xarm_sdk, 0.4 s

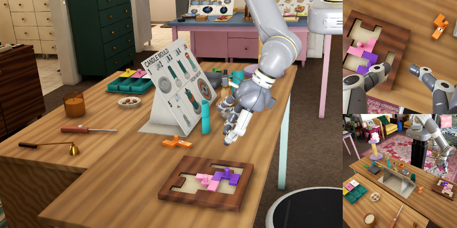R 359 462 110, 48 12 -87, 28 -96 3, 36, tips 0 -31 176, 30 125 157, 0 29 178, -30 124 157. Base. Camera 115 1490 613, 35 -86 -38, -93 -35 -6
arm.set_servo_cartesian([358.5, 462.3, 110.2, 178.0, -29.8, 17.5])
arm.set_gripper_position(200)
arm.move_thumb(0.0, -30.6, 175.9)
arm.move_index(30.3, 124.8, 156.9)
arm.move_middle(0.0, 28.5, 177.9)
arm.move_ring(-30.3, 124.1, 157.4)
base.move(0.0, 0.0, 0.0)

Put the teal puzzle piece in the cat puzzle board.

arm.set_servo_cartesian([381.1, 366.4, 128.7, 177.3, -27.9, 3.9])
arm.set_gripper_position(202)
arm.move_thumb(0.0, -30.9, 175.8)
arm.move_index(30.3, 124.8, 157.0)
arm.move_middle(0.0, 29.0, 177.9)
arm.move_ring(-30.3, 124.4, 157.1)
base.move(0.1, 0.0, 0.0)
